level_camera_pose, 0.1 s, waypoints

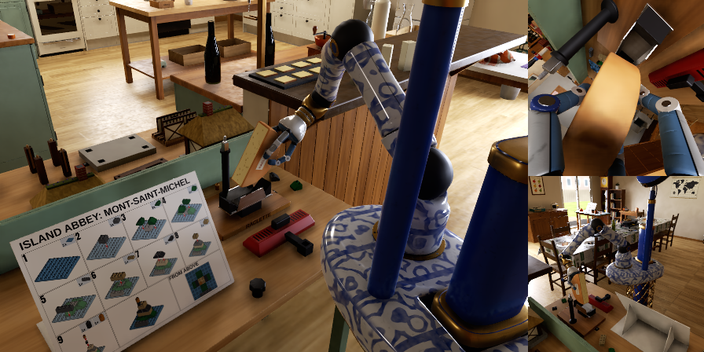R 21 592 1122, -68 59 -44, 64 19 -74, 45, tips 0 -46 147, 20 13 144, -18 13 145. Base. Camera 1573, 1 51 86, 100 -2 0
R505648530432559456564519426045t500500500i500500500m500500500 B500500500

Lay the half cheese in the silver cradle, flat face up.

R506653529431556454565518426030t500527493i497483494m501483495
